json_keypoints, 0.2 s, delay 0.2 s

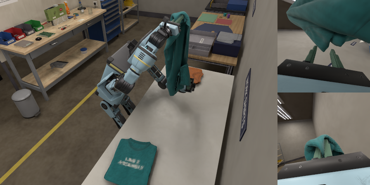R 476 -74 1641, 32 88 34, 94 -34 1, 6. L 570 -3 1147, 3 -74 68, 7 -67 -74, 44. Base. Camera 762 -1165 2013, -36 68 -64, 90 44 -3
{"right": {"points": [437.3, -179.9, 1599.2, 463.4, -69.5, 1640.4, 488.0, -78.5, 1640.7]}, "left": {"points": [566.6, 85.3, 1065.8, 572.3, -24.6, 1123.5, 567.8, 18.6, 1170.6]}, "base": [0.0, 0.0, 0.000]}

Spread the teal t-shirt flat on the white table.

{"right": {"points": [437.1, -179.7, 1599.4, 463.0, -69.2, 1640.7, 488.0, -78.4, 1641.0]}, "left": {"points": [567.0, 71.4, 1078.5, 572.4, -38.5, 1136.2, 568.7, 4.8, 1183.3]}}
